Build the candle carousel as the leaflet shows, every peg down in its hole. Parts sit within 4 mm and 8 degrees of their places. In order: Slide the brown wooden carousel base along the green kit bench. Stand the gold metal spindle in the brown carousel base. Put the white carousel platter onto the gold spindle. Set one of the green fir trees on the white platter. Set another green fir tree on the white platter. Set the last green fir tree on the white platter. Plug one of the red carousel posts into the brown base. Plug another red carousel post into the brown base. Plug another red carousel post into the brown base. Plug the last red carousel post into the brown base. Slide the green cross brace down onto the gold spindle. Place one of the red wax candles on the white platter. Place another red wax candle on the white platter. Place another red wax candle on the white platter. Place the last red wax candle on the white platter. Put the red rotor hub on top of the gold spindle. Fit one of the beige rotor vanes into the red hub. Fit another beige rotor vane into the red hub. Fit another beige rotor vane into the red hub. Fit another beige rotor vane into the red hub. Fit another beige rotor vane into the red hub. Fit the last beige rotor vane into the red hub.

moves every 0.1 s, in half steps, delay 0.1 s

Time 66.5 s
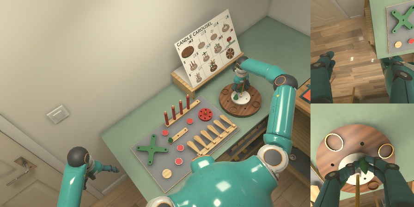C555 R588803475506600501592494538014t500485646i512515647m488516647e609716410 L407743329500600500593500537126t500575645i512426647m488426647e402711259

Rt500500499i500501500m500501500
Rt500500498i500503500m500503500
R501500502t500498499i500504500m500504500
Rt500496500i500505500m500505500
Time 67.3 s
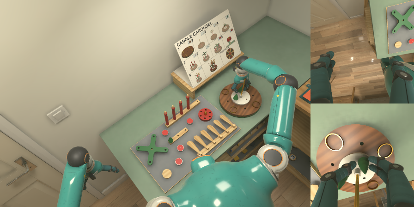C555 R588801475506600501592494538030t500476646i512523647m488523647e609716410 L407743329500600500593500537126t500575645i512426647m488426647e402711259

R499442506
R497440510500498500500e492474496
R480448507500488500500m500499499
R458462494500474500500
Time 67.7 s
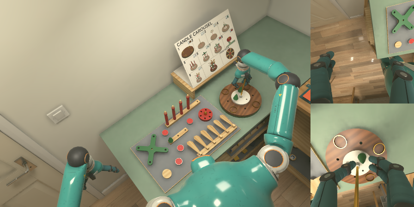C555 R587789476506600501591494542030t500476645i512523647m488523647e609710409 L407743329500600500593500537126t500575645i512426647m488426647e402711259

R434480470497458500500
R420496448497448500500
R413504438497444500500e492478493
R412504436497444500500e485480496
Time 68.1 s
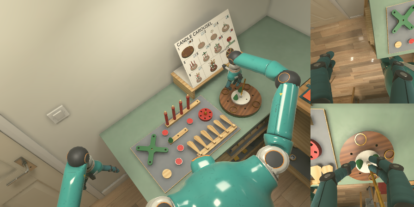C555 R571787467506600502571495571029t500476645i512523647m488522646e607706407 L407743329500600500593500537126t500575645i512426647m488426647e402711259

R412502436497444500500e480484500
R412506436496444501500e475488504
R412504436496444501500e469490506
R412504436497444500500e463492508
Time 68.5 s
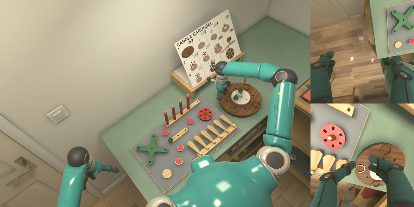C555 R551788453506600502536496593029t500476645i512523647m488522646e602703408 L407743329500600500593500537126t500575645i512426647m488426647e402710259

R410502438497442500500e458492507
R412506436497444500500e452496509
R412502436497444500500e448494507
R413506435497444500500e442498509
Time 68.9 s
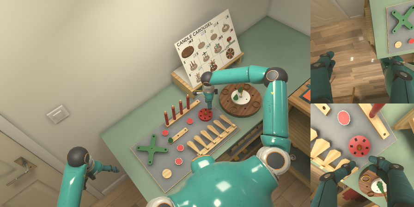C555 R532788439505600504494497600029t500476645i512523647m488522646e591702410 L407743329500600500593500537126t500575645i512426647m488426647e402710259

R413504438499444498500e438500507
R412504436499444498500e431502505
R410500438499444498500e427502500
R412504436499444498500e426506498
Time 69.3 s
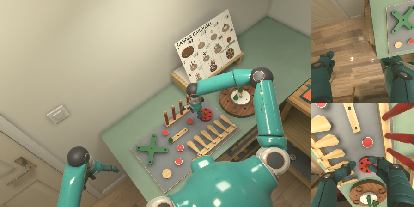C555 R513789426505600505453498588029t500476645i512523647m488522646e577702411 L407743329500600500593500537126t500575645i512426647m488426647e402710259

R413504438499444498500e424508495
R412506436499442498500e421510492
R412504436499444498500e419512486
R413504438499444498500e421514482
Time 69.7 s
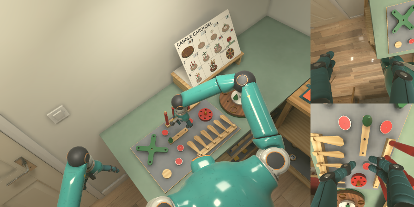C555 R494790412505600507421499561030t500476645i512523647m488522646e560704409 L407743329500600500593500537126t500575645i512426647m488426647e402711259

R419504443500446500500e428516482
R433512451500450500500e440518483
R456520468500468500500
R477528483
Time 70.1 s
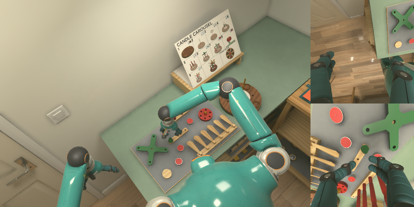C555 R479792402503600508405500531030t500476645i512523647m488522646e546707405 L407743329500600500593500537126t500575645i512426647m488426647e402710259

R492522493
R497508500
hold
hold
R502516499
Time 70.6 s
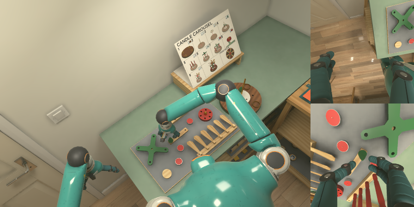C555 R478795401503600508405500531030t500476645i512523647m488522646e545709405 L407743329500600500593500537126t500575645i512426647m488426647e402710259

R502534499
R502544499
R501544502
R500540500
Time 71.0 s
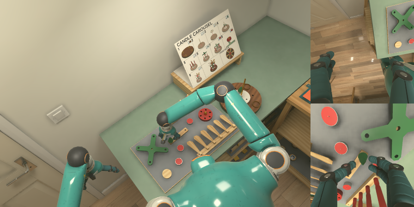C555 R478802401503600508405500531030t500476645i512523647m488522646e543714405 L407743329500600500593500537126t500575645i512426647m488426647e402710259

R500532500
R500518500
hold
hold
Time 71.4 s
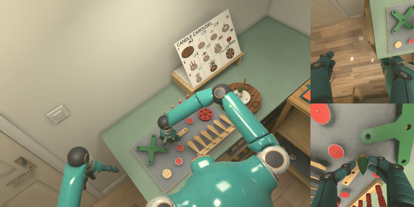C555 R478808401503600508405500531030t500476645i512523647m488522646e543717406 L407743329500600500593500537126t500575645i512426647m488426647e402710259

hold
Rt500505501i500496501m500497501
hold
Rt500506500i500495500m500497501
Rt500506499i500494499m500495500
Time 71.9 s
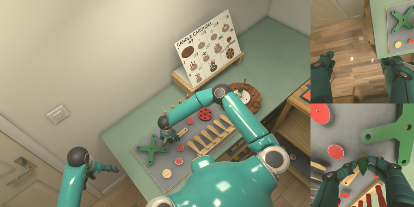C555 R478808401503600508405500531022t500481646i512519648m488520647e543717406 L407743329500600500593500537126t500575645i512426647m488426647e402710259

Ri500494499m500495500
Rt500504499i500494499m500494499
Rt500506499i500494499m500494499
Rt500507499i500493498m500493498
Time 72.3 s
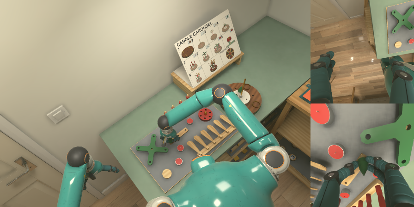C555 R478807401503600508405500531016t500483646i512515647m488516647e543717406 L407743329500600500593500537126t500575645i512426647m488426647e402710259

Ri500493498m500493498
Rt500509498i500492497m500492497
Rt500510496
Rt500511495
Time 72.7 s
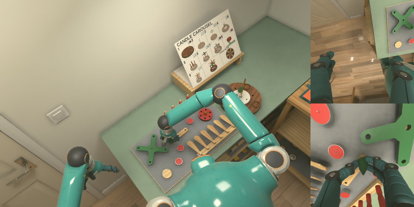C555 R478807401503600508405500531014t500484647i512514647m488516647e543717406 L407743329500600500593500537126t500575645i512426647m488426647e402710259

R500500500
R500486500
R501470502e505476496
R508454504
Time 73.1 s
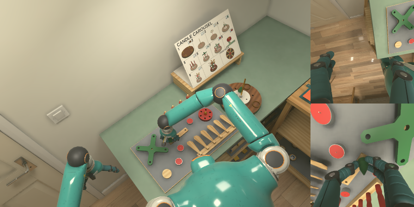C555 R478804401503600508405500531013t500485646i512514647m488516647e543715406 L407743329500600500593500537126t500575645i512426647m488426647e402710259

R518448507500498500500
R543458517499486498500m500494498
R569474528499470498500
R591488537498462501500e595482526
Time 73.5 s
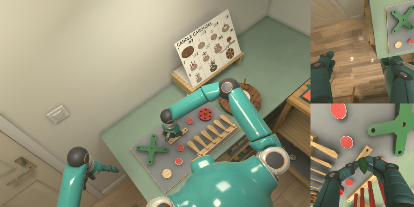C555 R487796405502600508402500521013t500485646i512515647m488516647e554709408 L407743329500600500593500537126t500575645i512426647m488426647e402710259

R601494541498460501500i500495498e605484523
R605498543499460498500e609492518
R605500543499462498500m500495498e610500512
R603496543499462498500e612498503
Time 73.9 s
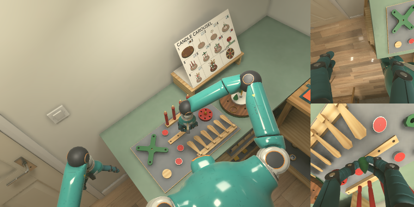C555 R509795414499600508400500491013t500486645i512516647m488516647e577706412 L407743329500600500593500537126t500575645i512426647m488426647e402711259

R604498541499460498500e611502494
R604498541499460498500e610504487
R605498543499460498500e607506479
R605500543499460498500e601508474
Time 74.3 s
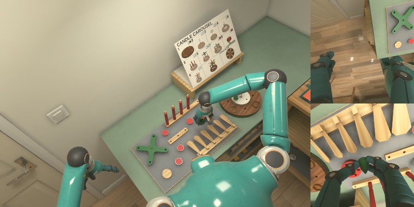C555 R532795423497600507407500463013t500486645i512516647m488517647e601708410 L407743329500600500593500537126t500575645i512426647m488426647e402710259

R604496544499458498500e597506466
R605500543499458498500e588510464
R604496544499460498500
R603498543499460498500
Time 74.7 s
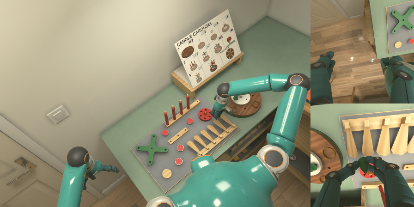C555 R555794432496600505422500437013t500486645i512516647m488517647e621709402 L407743329500600500593500537126t500575645i512426647m488426647e402711259

R603496543499460498500
R604498544499460498500
R604498544499458498500
R603498543499458498500e536504468
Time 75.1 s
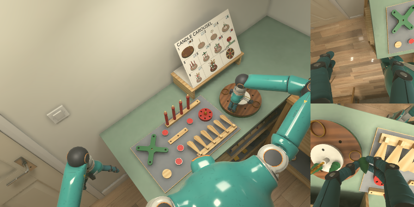C555 R577794441495600503444500417013t500486645i512516647m488517647e634712394 L407743329500600500593500537126t500575645i512426647m488426647e402711259

R603498543499458498500e530500470
R597500542499452498500
R583506543499448498500
R547510555500464500500
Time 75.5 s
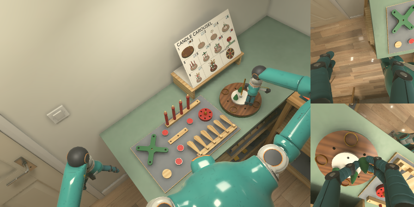C555 R598794450495600501475499403013t500486645i512516647m488517647e638713390 L407743329500600500593500537126t500575645i512426647m488426647e402710259

R512520562502484499500
R485522549
R475514529
R482506513
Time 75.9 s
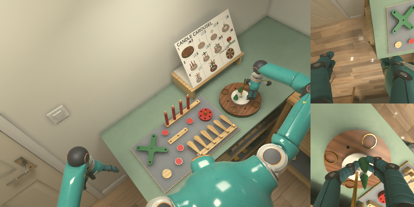C555 R597797460495600501482500402013t500486645i512516647m488517647e632716397 L407743329500600500593500537126t500575645i512426647m488426647e402710259

R494502505
hold
hold
R500502500496500498500
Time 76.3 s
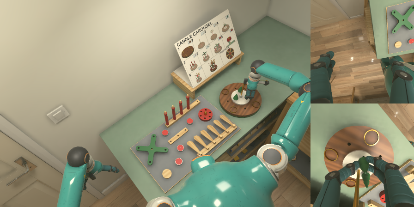C555 R596798461495600501482500402013t500486645i512516647m488517647e631717397 L407743329500600500593500537126t500575645i512426647m488426647e402710259

R498504501493500498500
R498506501492500496500
R500506500
R500504500496500498500
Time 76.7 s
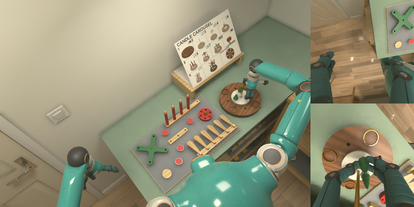C555 R596799461497600497482496402013t500486645i512516647m488517647e628717400 L407743329500600500593500537126t500575645i512426647m488426647e402710259

hold
hold
hold
R500504500
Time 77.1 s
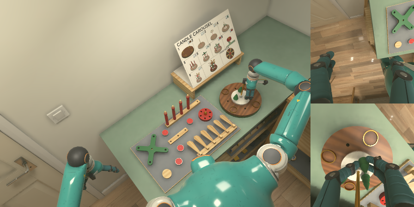C555 R596799461498600495482495402013t500486645i512516647m488517647e628718400 L407743329500600500593500537126t500575645i512426647m488426647e402710259

R500508500e497494500
R500512500
R500512500
R500512500
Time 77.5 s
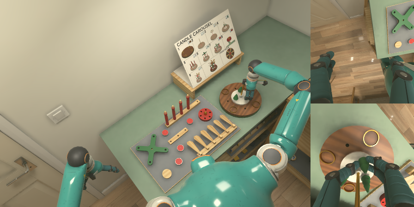C555 R596801461498600496482495402013t500486645i512516647m488517647e627718401 L407743329500600500593500537126t500575645i512426647m488426647e402711259

R500512500
R500508500
R500504500503500500500
hold
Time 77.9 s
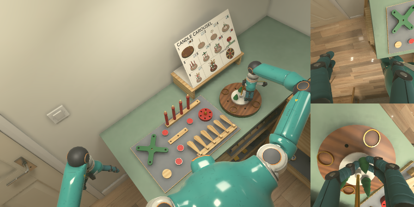C555 R596803461498600496482496402013t500487645i512516647m488517647e627718401 L407743329500600500593500537126t500575645i512426647m488426647e402710259

R502500499500500500500
hold
hold
Rt500506498i500495499m500495499
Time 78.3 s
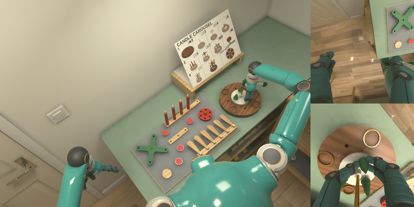C555 R596803461498600496482496402013t500487645i512516647m488517647e627718401 L407743329500600500593500537126t500575645i512426647m488426647e402710259

Rt500502499i500498499m500498499
Rt500499500i500501500m500501500
Rt500498500i500502500m500502500
Rt500497500i500503500m500503500
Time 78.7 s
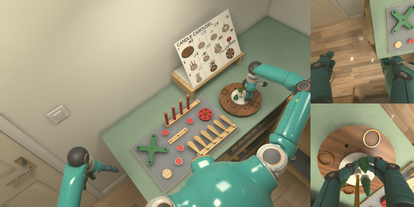C555 R596803461498600496482496402017t500485645i512518648m488518647e627718401 L407743329500600500593500537126t500575645i512426647m488426647e402710259

Rt500496500i500504500m500504500
R500498500t500492500i500506499m500506499
R500494500t500494500i500504499m500504499
R501472502i500502499m500501500
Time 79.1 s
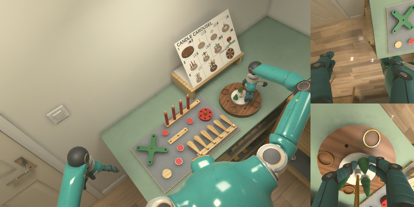C555 R596802461498600496482496402028t500478645i512523647m488523647e627718400 L407743329500600500593500537126t500575645i512426647m488426647e402710259

R500448500
R499426498i500499500m500499500
R496416491500502500500
R487420467500508500500
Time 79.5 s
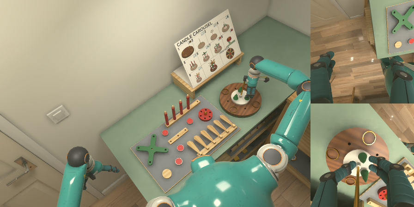C555 R596788460497600496481496402029t500477645i512523647m488523647e630714397 L407743329500600500593500537126t500575645i512426647m488426647e402710259

R478434441502514499500
R464456419500520497500e531474461
R450476415500524500500e523480470
R430486435500534500500
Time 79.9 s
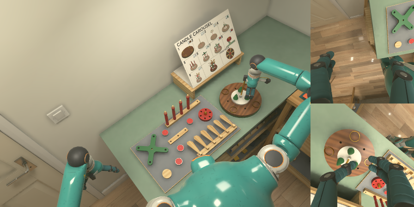C555 R588778445497600498468497405029t500477645i512522647m488523647e636709390 L407743329500600500593500537126t500575645i512426647m488426647e402710259

R416488466500546500500
R402486494500552500500
R394484513502554499500
R390484521502554499500e417478553
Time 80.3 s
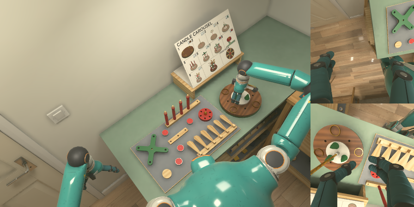C555 R569775442498600499437498422029t500477645i512522647m488523647e627706396 L407743329500600500593500537126t500575645i512426647m488426647e402710259

R390484521500554500500e409478549
R393484521502554499500e407482543
R393482521502554499500e403486538
R393488521500552497500e400492533
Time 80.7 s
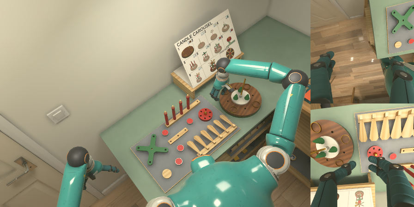C555 R545771446498600500412498453029t500477645i512522647m488523647e607702406 L407743329500600500593500537126t500575645i512426647m488426647e402710259

R391484522502552499500e397492526
R391482522503552500500e393492518
R395486520502554499500e390500513
R400486521502554499500e392506507
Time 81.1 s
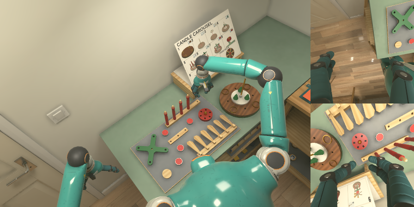C555 R522768451500600500400500490029t500477645i512522647m488523647e583701410 L407743329500600500593500537126t500575645i512426647m488426647e402711259

R410490518500550500500e402510499
R438508512500532500500
R468526507
R488522504
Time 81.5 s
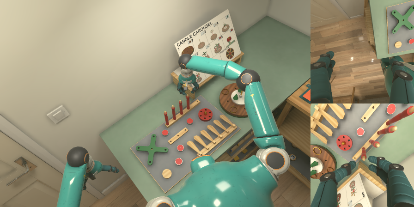C555 R508769453500600499401501515029t500477645i512522647m488523647e567704410 L407743329500600500593500537126t500575645i512426647m488426647e402710259

hold
hold
hold
R504516499t500503500i500497500m500497500
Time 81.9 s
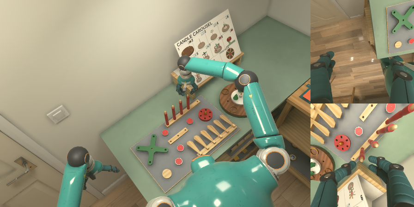C555 R507770454500600500401500514029t500477645i512522647m488523647e567705411 L407743329500600500593500537126t500575645i512426647m488426647e402710259

R507530500t500503499i500497499m500497499
R506540498t500502500i500498500m500497500
R503542498501500502500t500504499i500497499m500497499
R502538499t500500501i500499500m500499500
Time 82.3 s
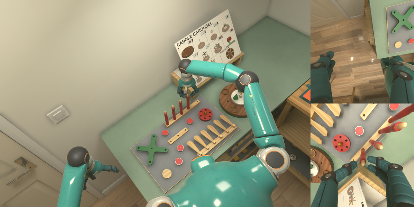C555 R508777453500600500401500514023t500480645i512520646m488519646e569708412 L407743329500600500593500537126t500575645i512426647m488426647e402710259

R500530500t500504499i500497499m500497499
Rt500499501i500501501m500501501
R499506498
hold
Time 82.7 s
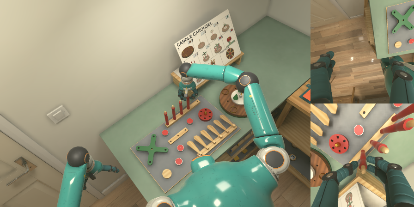C555 R508781453500600500401500514022t500480646i512519647m488519647e569710413 L407743329500600500593500537126t500575645i512426647m488426647e402710259

Rt500499500
Rt500507500i500495501m500495501
hold
Ri500494500m500494500
Ri500495499m500495499
